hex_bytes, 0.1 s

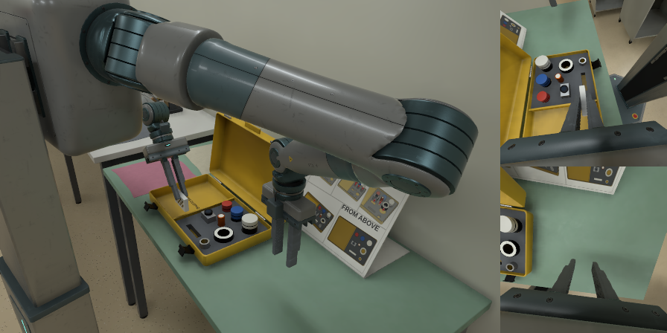R 82 606 708, 0 100 0, 56 0 -83, 41. L -206 635 1013, 32 82 -47, -83 0 -56, 13. Base. Camera 743, 0 47 88, 100 -1 0

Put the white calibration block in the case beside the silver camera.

801804802800800800AE68A480C892800800800FFE800800800
